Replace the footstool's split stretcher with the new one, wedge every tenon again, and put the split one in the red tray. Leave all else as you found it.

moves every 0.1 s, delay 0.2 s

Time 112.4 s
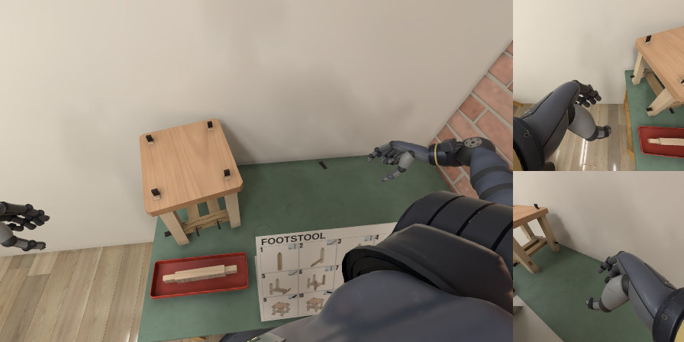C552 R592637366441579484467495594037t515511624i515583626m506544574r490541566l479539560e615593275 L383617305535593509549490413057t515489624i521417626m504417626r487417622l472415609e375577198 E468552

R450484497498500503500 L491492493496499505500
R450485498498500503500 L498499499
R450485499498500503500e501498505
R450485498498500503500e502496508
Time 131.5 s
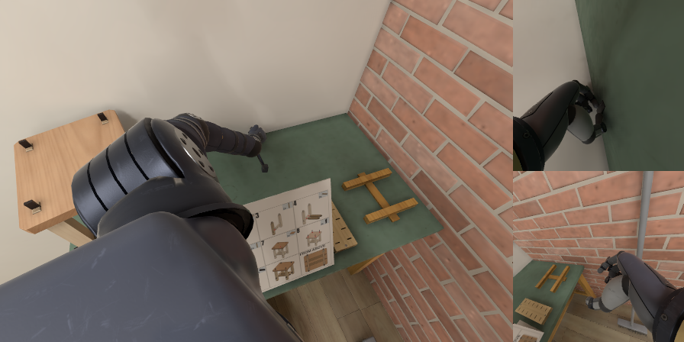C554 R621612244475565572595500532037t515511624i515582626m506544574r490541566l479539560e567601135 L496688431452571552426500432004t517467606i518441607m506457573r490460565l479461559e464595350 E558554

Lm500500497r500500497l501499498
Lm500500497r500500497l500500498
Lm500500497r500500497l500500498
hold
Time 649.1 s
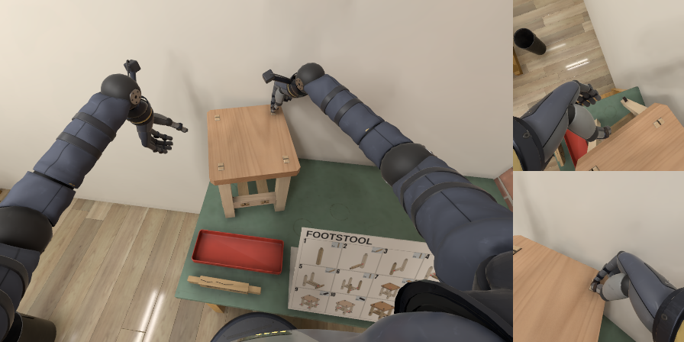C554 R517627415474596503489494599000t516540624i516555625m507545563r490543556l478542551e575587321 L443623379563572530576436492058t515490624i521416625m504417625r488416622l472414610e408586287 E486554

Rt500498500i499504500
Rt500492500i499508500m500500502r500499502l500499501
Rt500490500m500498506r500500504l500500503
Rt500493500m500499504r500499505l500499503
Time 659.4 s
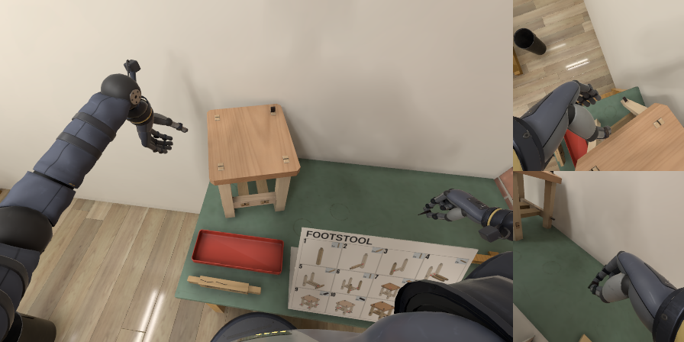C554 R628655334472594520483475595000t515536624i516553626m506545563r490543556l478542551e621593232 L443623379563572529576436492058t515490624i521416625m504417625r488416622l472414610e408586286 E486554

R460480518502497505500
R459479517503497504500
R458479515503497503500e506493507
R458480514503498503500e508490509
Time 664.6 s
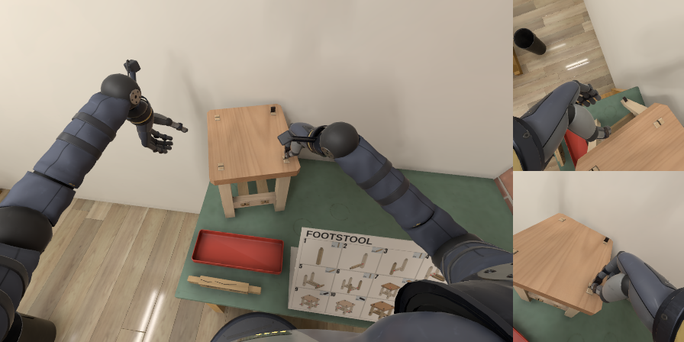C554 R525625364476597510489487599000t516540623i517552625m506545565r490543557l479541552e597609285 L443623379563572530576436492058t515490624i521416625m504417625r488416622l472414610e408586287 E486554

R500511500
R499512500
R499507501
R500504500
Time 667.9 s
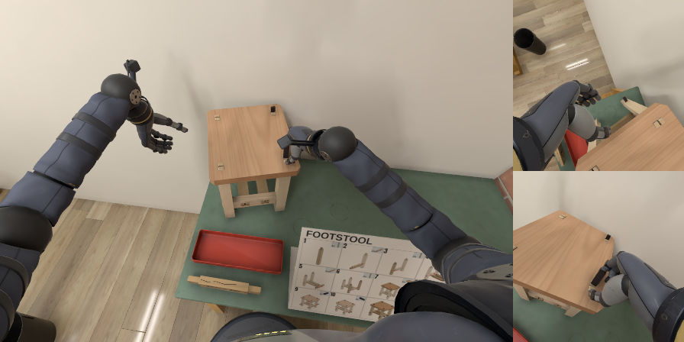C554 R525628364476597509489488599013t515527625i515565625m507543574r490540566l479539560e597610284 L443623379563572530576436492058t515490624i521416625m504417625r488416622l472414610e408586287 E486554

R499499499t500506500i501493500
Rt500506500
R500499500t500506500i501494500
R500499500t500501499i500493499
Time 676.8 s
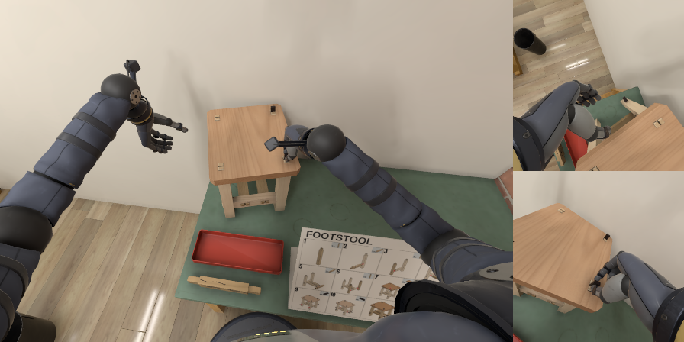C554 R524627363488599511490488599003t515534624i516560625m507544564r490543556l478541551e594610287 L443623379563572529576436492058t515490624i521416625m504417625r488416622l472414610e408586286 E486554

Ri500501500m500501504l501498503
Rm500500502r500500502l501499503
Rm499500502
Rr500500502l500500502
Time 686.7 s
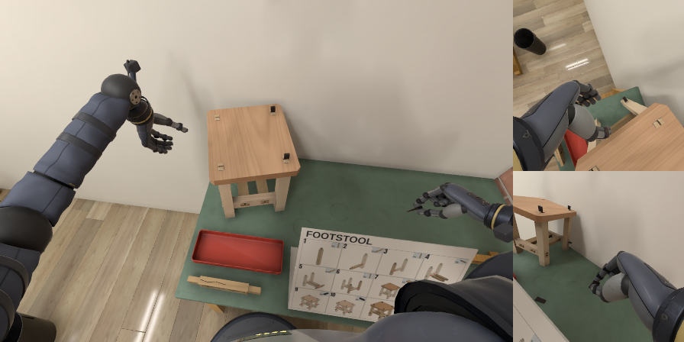C554 R608637327457589516480473594000t515538624i517554625m506545563r490542556l478542551e613598222 L443623379563572529576436492058t515490624i521416625m504417625r488416622l472414610e408586287 E486554

R454486514497492504500
R454486514497493504500
R454486514497494504500
R453486513497495503500
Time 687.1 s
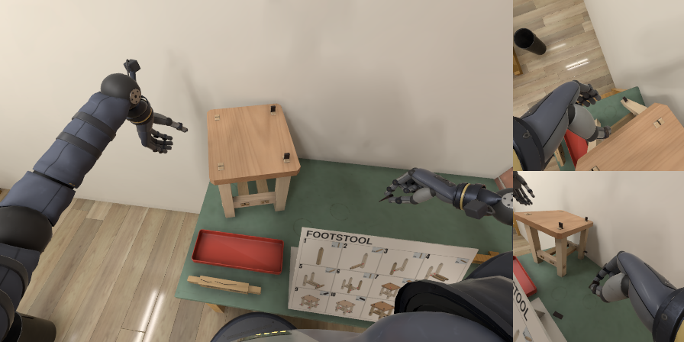C554 R588631333451587507470476592000t515538624i517554625m506545563r490542556l478542551e617597228 L443623379563572530576436492058t515490624i521416625m504417625r488416622l472414610e408586287 E486554

R453487513497496503500
R453487513497496503500
R453487514497497503500
R453488514497498502500
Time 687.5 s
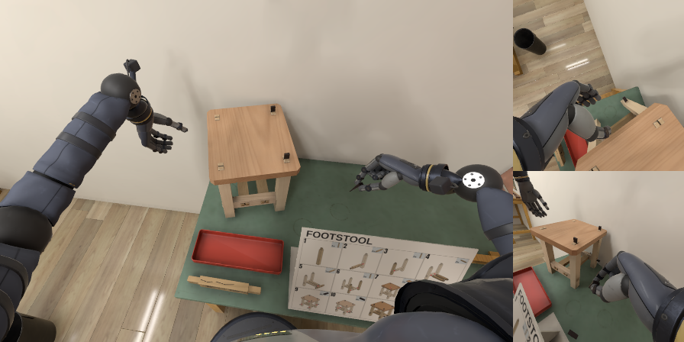C554 R568626338447585499464479591000t515538624i517554625m506545563r490542556l478542551e620597239 L443623379563572530576436492058t515490624i521416625m504417625r488416622l472414610e408586287 E486554

R453488513497499501500
R452488512497500501500
R452489512497501500500
R451490512498501500500
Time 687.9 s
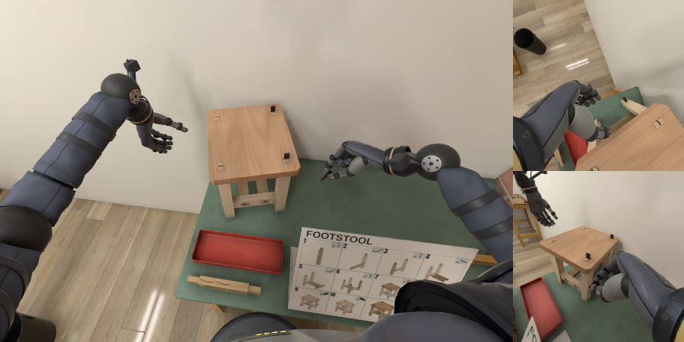C554 R548621344445583493462483591000t515538624i517554625m506545563r490542556l478542551e621597254 L443623379563572530576436492058t515490624i521416625m504417625r488416622l472414610e408586286 E486554

R451491512498502499500
R450492511498503498500e464522536
R450492510498505497500e458523535
R450492509499506496500e455520534
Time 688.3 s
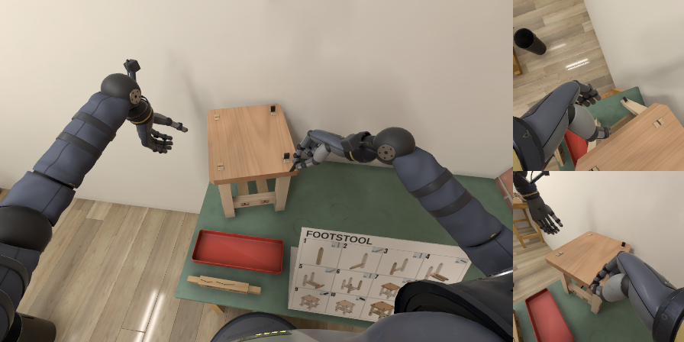C554 R527617349446584491464487592000t515538624i517554625m506545563r490542556l478542551e614602270 L443623379563572530576436492058t515490624i521416625m504417625r488416622l472414610e408586286 E486554

R450493509499506494500e452516534
R449495508499507493500
R450496507499508493500
R452497507500509492500
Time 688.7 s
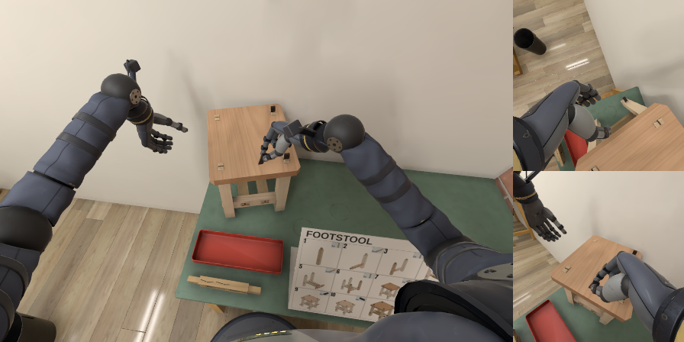C554 R506614353452587493471491595000t515538624i517554625m506545563r490542556l478542551e595611285 L443623379563572530576436492058t515490624i521416625m504417625r488416622l472414610e408586287 E486554

R457498505500509492500
R463499504500508492500t502508498i501493498
R471500503500506493500
R478502502500505495500
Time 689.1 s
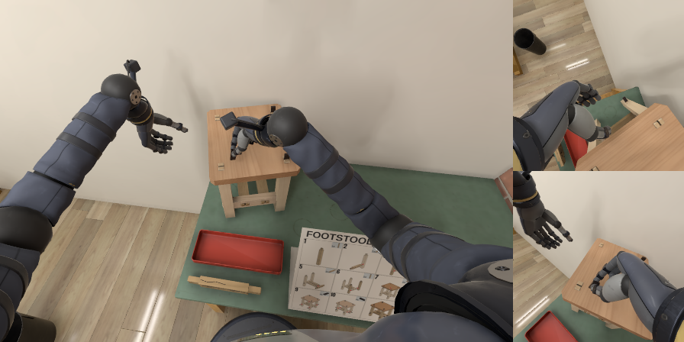C554 R487614356461592497482495598000t515538624i517554625m506545563r490542556l478542551e572613297 L443623379563572529576436492058t515490624i521416625m504417625r488416622l472414610e408586286 E486554

R490510501500503501500
R500517500500501506500
R504513500
R502504500500500502500
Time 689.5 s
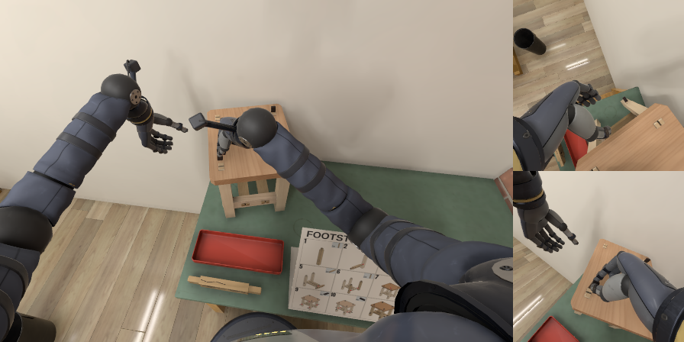C554 R479617357464593499488496599000t516538624i517555626m506545563r490542556l478542551e561613300 L443623379563572529576436492058t515490624i521416625m504417625r488416622l472414610e408586286 E486554

R500500500
hold
hold
hold
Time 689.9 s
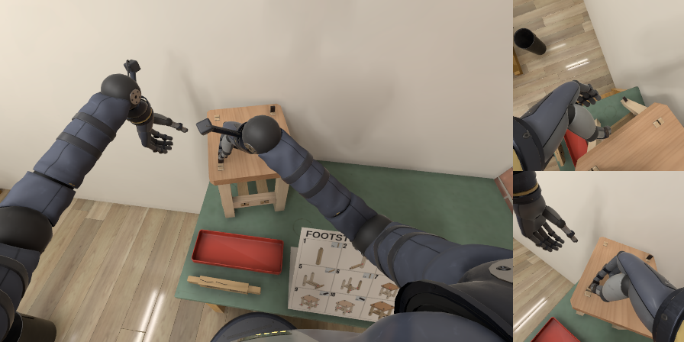C554 R479619357461592499488496599000t516538624i517555626m506545563r490542556l478542551e563614297 L443623379563572529576436492058t515490624i521416625m504417625r488416622l472414610e408586286 E486554

R501501499500501500500
R500503498500502501500
R499504497501502501500
R499505498501502500500
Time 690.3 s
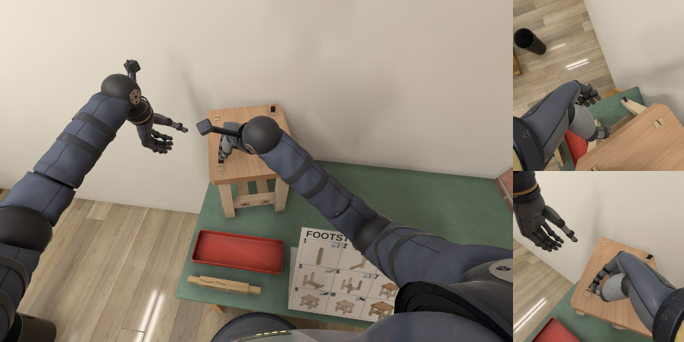C554 R479619357461592500489496599000t516538624i517555626m506545563r490542556l478542551e563615297 L443623379563572529576436492058t515490624i521416625m504417625r488416622l472414610e408586286 E486554

R499504499501502500500
R500504499
R501503499
R501503500
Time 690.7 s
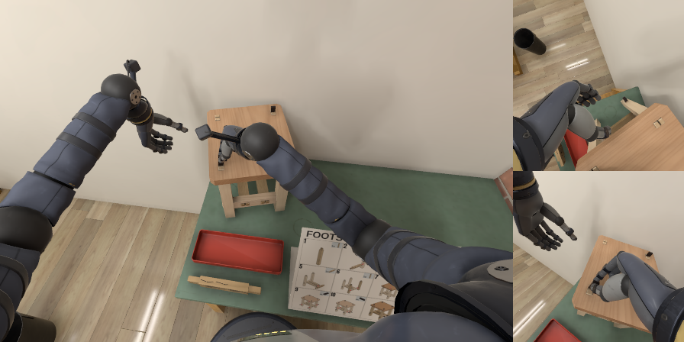C554 R479621356460592502492494600000t516538624i517555626m506545563r490542556l478542551e563616295 L443623379563572529576436492058t515490624i521416625m504417625r488416622l472414610e408586287 E486554

R500504500
R500504500
R499504500500500498500
R497503500501500495500
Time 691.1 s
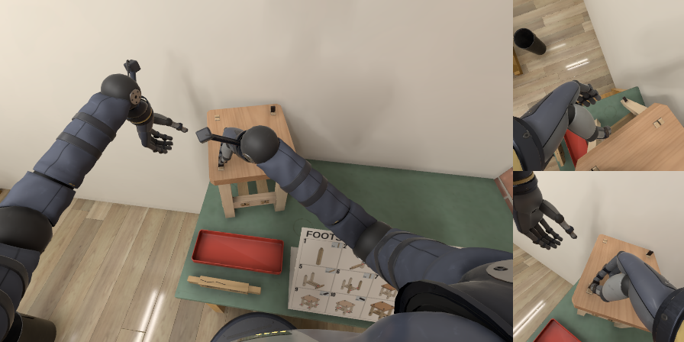C554 R479623356460592502492494600000t516538624i517555626m506545563r490542556l478542551e563616294 L443623379563572529576436492058t515490624i521416625m504417625r488416622l472414610e408586286 E486554

R496503499501500492500
R495503499501500490500
R496502499501500492500
hold
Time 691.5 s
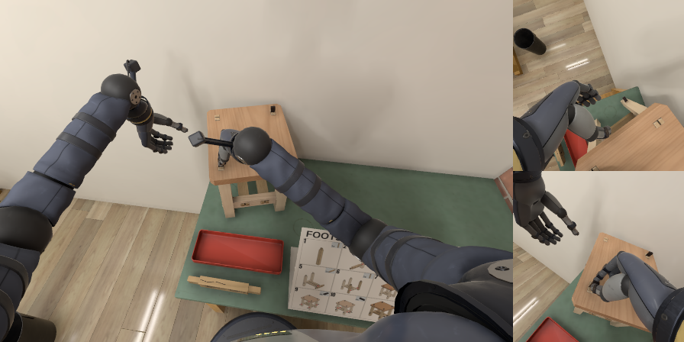C554 R478624356468595503492494599000t516538624i517555626m506545563r490542556l478542551e561616295 L443623379563572529576436492058t515490624i521416625m504417625r488416622l472414610e408586286 E486554

R500500500
hold
hold
R500503500t502515494i502484493m500500502r500500501l501499501
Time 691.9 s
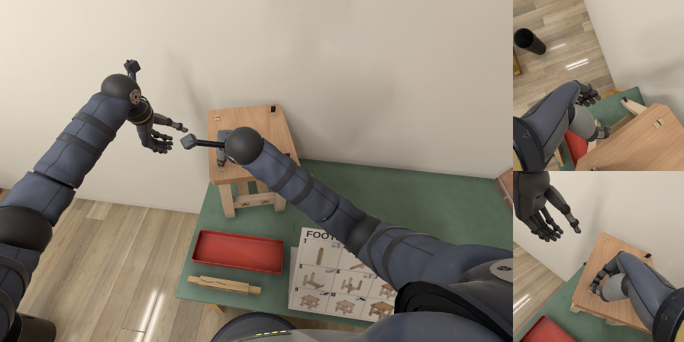C554 R478625356473596504491494599000t516538624i517555626m506545563r490542556l478542551e559615297 L443623379563572529576436492058t515490624i521416625m504417625r488416622l472414610e408586286 E486554

R500505500t504526488i505473486
R500506500t505532483i507468481m500500501
R500505499m500500499r500501499
R500505499t505532483i507468481l500500499
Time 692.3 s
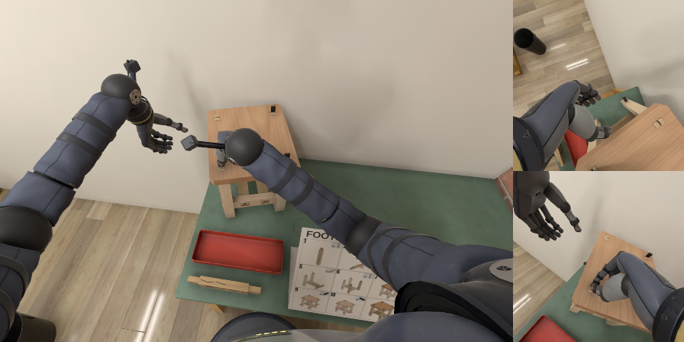C554 R478626356473596504491494599000t516539624i516554625m506545564r490542557l479541552e559615296 L443623379563572529576436492058t515490624i521416625m504417625r488416622l472414610e408586286 E486554

R500505499
R500506500
R500508500
hold
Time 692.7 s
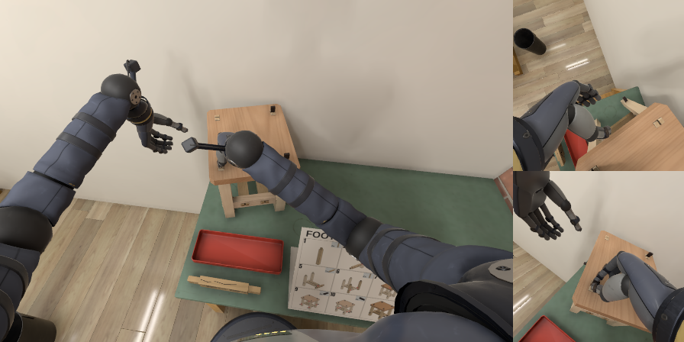C554 R478627356473596504491493599000t516540623i516554625m506545563r490543556l478541551e559616296 L443623379563572530576436492058t515490624i521416625m504417625r488416622l472414610e408586287 E486554

hold
hold
R500501501500500500500
hold
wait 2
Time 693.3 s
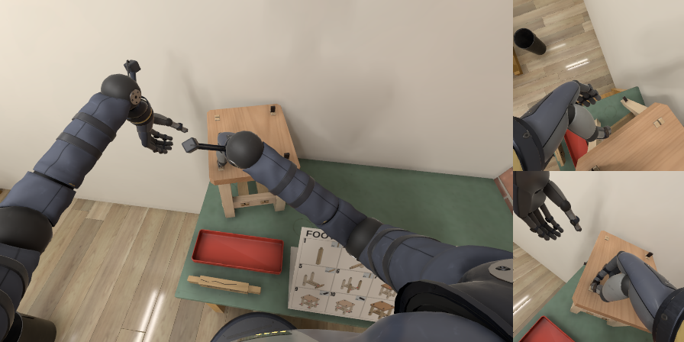C553 R478627356473596505491493599000t516540623i516554625m506545563r490543556l478541551e559616296 L443623379563572530576436492058t515490624i521416625m504417625r488416622l472414610e408586287 E486554

hold
R500500500
hold
hold
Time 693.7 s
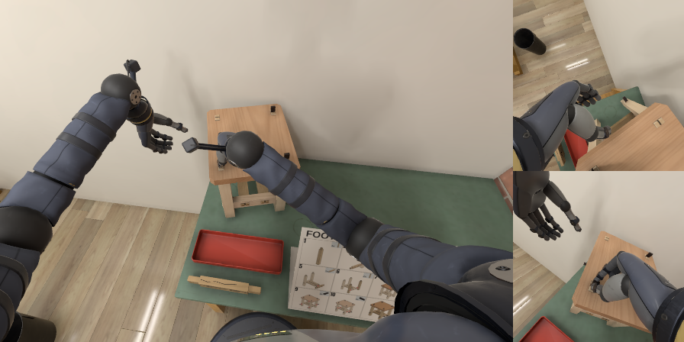C554 R478627356472596505491492599000t516540624i516554625m506545563r490543556l478541551e559616296 L443623379563572530576436492058t515490624i521416625m504417625r488416622l472414610e408586287 E486554

hold
Rt503526488i505473486
Rt501510497i502489496
Rt500499500i500501500
Rt500498500i499502500
Rt500497500i499503500
Rt500497500i499503500
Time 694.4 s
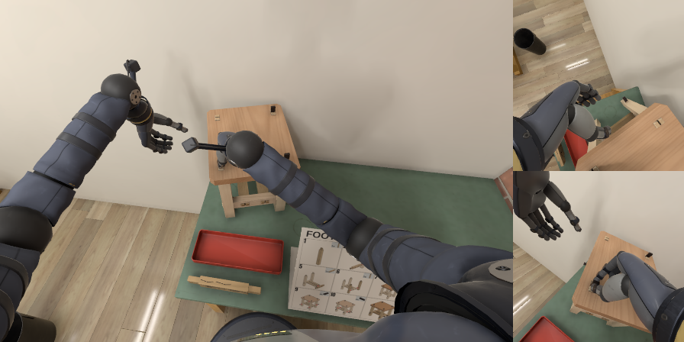C554 R478627356473596505491493599000t515538624i516555626m506545563r490543556l478541551e559616296 L443623379563572530576436492058t515490624i521416625m504417625r488416622l472414610e408586287 E486554

Rt500492500i499509500m500499504r500498504l501498502
Ri499508500r500499504l500498505
Rr500497504l500498505
Ri500502500m500500507r500499505
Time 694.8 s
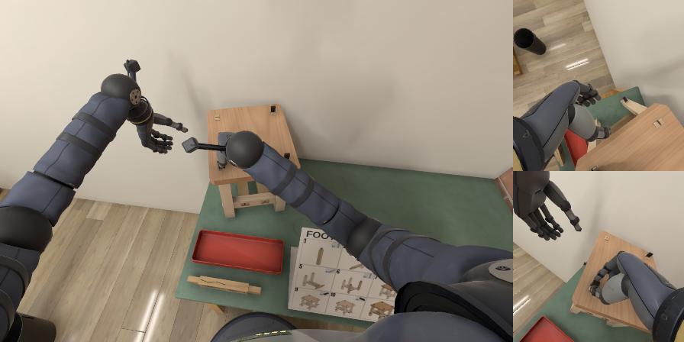C554 R478627356473596505491493599005t515532624i515561626m506544565r490542558l479540552e559616296 L443623379563572529576436492058t515490624i521416625m504417625r488416622l472414610e408586286 E486554

Rr500499505
Rl501500502
Rm500500502
Rm500500501r500500502
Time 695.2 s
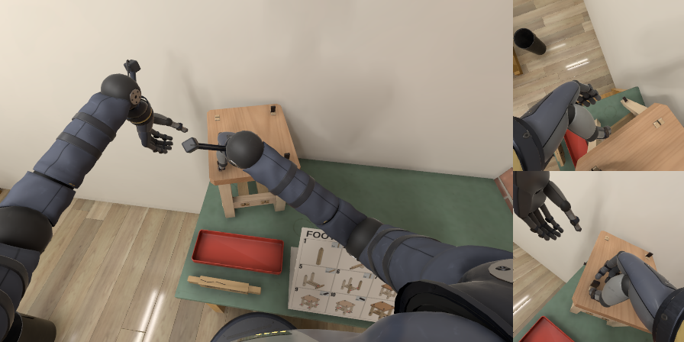C554 R478627356473596505491493599011t515529624i515565626m506543573r490540564l478539556e559616296 L443623379563572529576436492058t515490624i521416625m504417625r488416622l472414610e408586286 E486554

Rr500500501l500500502
hold
Lt500502501i499498501m500503499r500501500
Lt500508501i498490501m501520490r500512497l501506500
Lt500516500i496486500m501535472r501535480l503527495
Lt500519498i495482498m502534456r502540460l507545475
R500500500 Lt500515498r502529450l505539456
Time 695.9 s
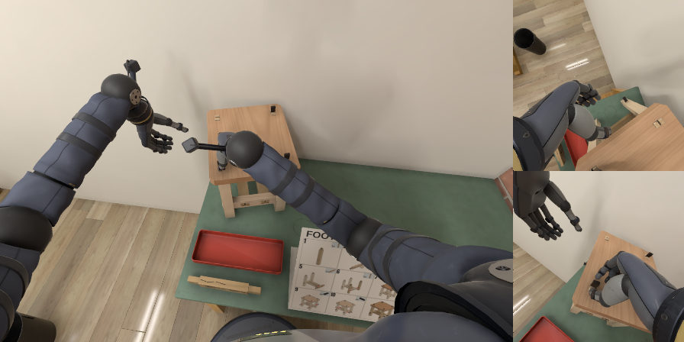C554 R478627356473596505491493599011t515529624i515565626m506543574r490540566l479539559e559616296 L443623379563572529576436492060t515493625i520413626m504423623r488419621l473416610e408586286 E486554

Lm501506478l503518460
Li499498499m501501491l500503477
Lr500500495l500499491
R500499500 L499499499501500500500t500493501i500503501l501500495
